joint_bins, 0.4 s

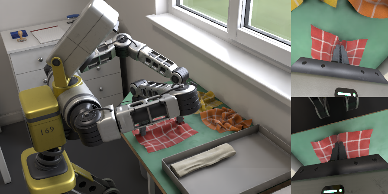R joints 100 17 -106 119 92 -74 101, 306 -14 33, 0 1 -100, 1 100 1, 2. L joints 101 5 -114 73 108 -72 -117, 487 -7 34, 0 0 -100, 0 -100 0, 3. Torso joints 301. Base. Camera -151 -1078 875, 35 79 -50, 90 -44 -5

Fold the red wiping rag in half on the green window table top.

140 134 142 131 146 117 123 0 137 128 138 125 133 113 126 14 128 128 128 128
